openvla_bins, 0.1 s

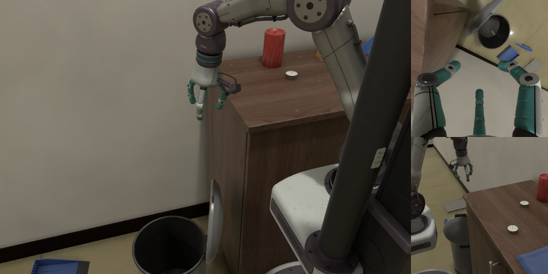R -3 -77 867, -8 76 64, -96 11 -26, 66, tips 0 -40 123, 34 20 123, -34 20 123. Camera 1297, -2 -81 -59

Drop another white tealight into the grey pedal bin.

144 118 128 128 128 128 142 128 128 128 128 128 128 128 128 128
